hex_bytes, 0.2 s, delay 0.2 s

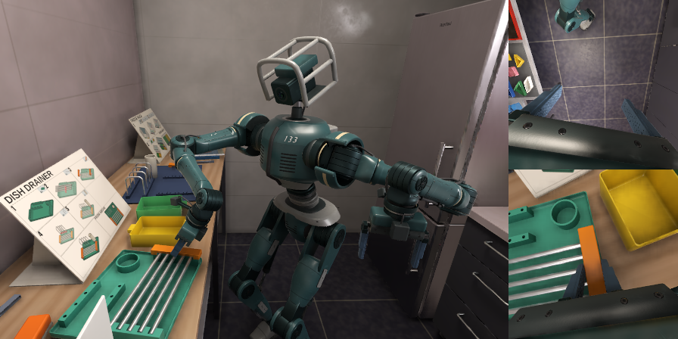R -223 549 736, -51 86 6, 13 0 99, 30. L 336 432 567, 0 100 0, 97 0 -24, 110. Base. Camera 604, 1 35 93, 100 -3 0

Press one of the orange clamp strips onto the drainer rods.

8228037C98077F9805986800800800800800800000800800800
